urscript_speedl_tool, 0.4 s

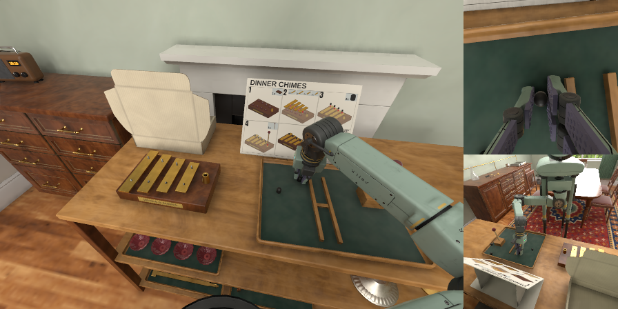R 243 503 469, 9 94 32, 96 0 -27, 15. Base. Camera 533, 0 65 76, 100 0 0

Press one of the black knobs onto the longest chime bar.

speedl(in_tool([0.014, -0.004, -0.040, 0.00, 0.00, 0.00]), a=5)
rq_move(241)
set_base([0.000, 0.000, 0.000])
